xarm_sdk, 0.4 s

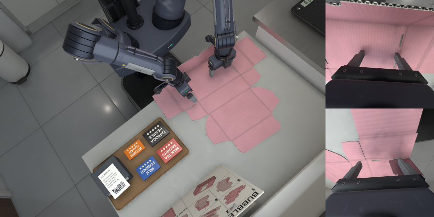R 429 -44 49, 12 26 -96, -99 13 -9, 108. L 434 150 15, 0 0 -100, 11 99 0, 89. Base. Camera 821 -306 1051, -37 12 -92, 61 78 -14
right.set_servo_cartesian([429.4, -43.9, 49.5, -174.4, 15.6, -95.8])
right.set_gripper_position(835)
left.set_servo_cartesian([434.2, 149.8, 14.8, -180.0, 0.2, 173.8])
left.set_gripper_position(691)
base.move(0.0, 0.0, 0.0)

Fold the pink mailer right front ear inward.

right.set_servo_cartesian([423.1, 11.8, 37.2, -178.8, 16.6, -96.4])
left.set_servo_cartesian([433.0, 150.5, 5.3, -179.7, 0.0, 173.2])
left.set_gripper_position(693)
base.move(0.0, -0.1, 0.0)
